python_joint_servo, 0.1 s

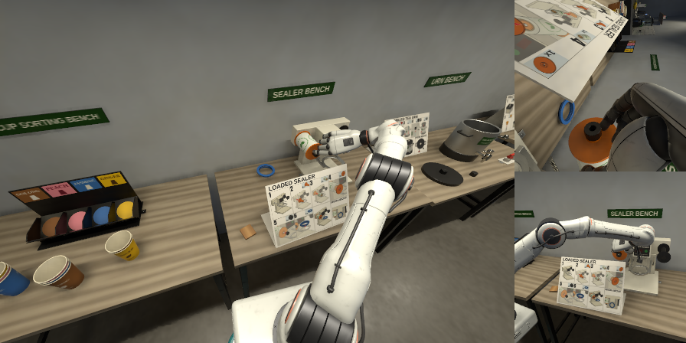R joints 47 54 52 24 108 154, 719 -366 263, 77 9 -63, -12 99 0, 41, tips 21 26 176, 20 116 178, 9 62 105, -14 57 94, -30 55 84. Torso joints 556. Base. Camera 23 138 829, 72 -16 -67, -21 -98 0
arm.servo_j([0.815, 0.947, 0.900, 0.425, 1.878, 2.687])
arm.gripper.move(0.041)
arm.move_thumb(0.021, 0.026, 0.176)
arm.move_index(0.020, 0.116, 0.178)
arm.move_middle(0.009, 0.062, 0.105)
arm.move_ring(-0.014, 0.057, 0.094)
arm.move_little(-0.030, 0.055, 0.084)
torso.move(0.556)
base.move(0.000, 0.000, 0.000)

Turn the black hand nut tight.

arm.servo_j([0.826, 0.976, 0.824, 0.402, 1.917, 2.702])
arm.gripper.move(0.032)
arm.move_index(0.022, 0.097, 0.176)
arm.move_ring(-0.014, 0.057, 0.093)
